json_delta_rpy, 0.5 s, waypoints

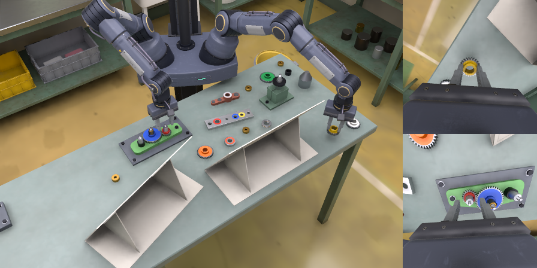R 448 -107 929, 0 -1 -100, 46 -89 1, 47. L 510 575 907, 0 0 -100, -46 -89 0, 31. Base. Camera 1529 -2 2091, -66 2 -75, 7 100 -3

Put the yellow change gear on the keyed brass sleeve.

{"right": {"position": {"x": -54.6, "y": -79.2, "z": 46.5}, "rotation": {"roll": 0.4, "pitch": 0.0, "yaw": -11.1}, "grip": 0.46}, "left": {"position": {"x": -19.0, "y": -30.9, "z": 127.9}, "rotation": {"roll": 0.0, "pitch": -0.1, "yaw": -6.6}, "grip": 0.00}}
